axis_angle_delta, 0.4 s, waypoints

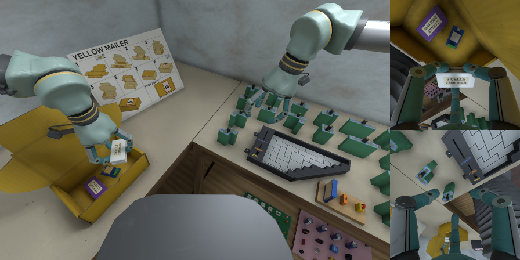R 489 -207 170, 0 20 -98, -98 18 3, 67, tips 0 -42 146, 36 21 147, -36 21 146. L 376 244 114, 4 -2 -100, 73 69 1, 44, tips 0 27 145, 21 -9 144, -35 -19 147. Base. Head 0 48. Camera 104 0 516, 67 0 -75, 0 -100 0

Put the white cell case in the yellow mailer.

right position: 0.1 0.0 0.0; rotation: 0.81 0.58 -0.06 0.1; gripper: 6.8; thumb: 0.0 0.0 0.0; index: 0.1 0.1 0.0; middle: 0.0 0.0 0.0
left position: 0.1 0.0 -2.9; rotation: -0.96 -0.05 0.26 0.2; gripper: 2.9; thumb: 0.0 -0.6 -0.1; index: -1.0 -0.1 -0.3; middle: 1.6 1.0 -0.5
base: 0.0 0.0 0.0
head: -0.1 0.0
